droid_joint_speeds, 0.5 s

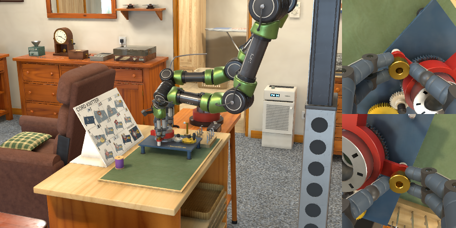R joints -4 27 59 44 -102 74, 588 -96 117, -5 11 -99, 40 -91 -12, 18, tips 0 -19 144, 12 16 146, -12 16 146. L joints -11 11 83 33 -60 131, 588 55 117, 7 -9 -99, 61 -78 11, 19, tips 0 20 145, 12 -15 146, -12 -16 146. Torso joints 804. Base. Camera -162 1936 795, 33 -90 -28, -94 -34 -1

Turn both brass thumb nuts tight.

[-0.17, -0.49, 0.69, -0.64, 1.29, 1.87, 0.97, 0.000, 0.006, 0.000, 0.000, -0.002, -0.001, 0.000, 0.000, 0.001, 0.03, 0.60, -0.90, 0.07, -1.20, -1.64, 0.98, 0.000, -0.008, -0.003, 0.000, 0.006, -0.003, 0.000, 0.007, -0.001, 0.000, 0.000, 0.000, 0.000]
